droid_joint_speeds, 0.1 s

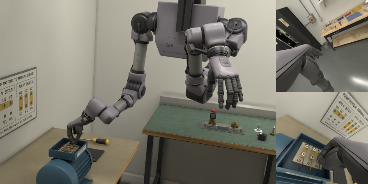R joints -6 3 90 -33 -87 96, 352 -399 217, 0 0 -100, -6 -100 -1, 0, tips 15 45 122, 21 52 124, 5 49 123, -12 43 56, -28 40 51. L joints 42 -13 102 -36 -110 20, 564 263 599, 0 0 -100, -80 -61 0, 96, tips 15 12 123, 26 -105 124, 5 -106 125, -16 -106 122, -40 -102 103. Torso joints 719. Base. Camera 1638 436 883, -89 -37 -26, -40 91 7

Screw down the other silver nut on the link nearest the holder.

[0.53, 0.03, -0.57, 0.32, -0.92, 1.33, 0.99, 0.000, 0.000, 0.000, 0.000, 0.000, 0.000, 0.000, 0.000, 0.000, 0.000, 0.000, 0.000, 0.000, 0.000, 0.000, 0.00, 0.00, 0.00, 0.00, 0.00, 0.00, 0.00, 0.000, 0.000, 0.000, 0.000, 0.000, 0.000, 0.000, 0.000, 0.000, 0.000, 0.000, 0.000, 0.000, 0.000, 0.000, 0.000, 0.000, 0.000, 0.00]
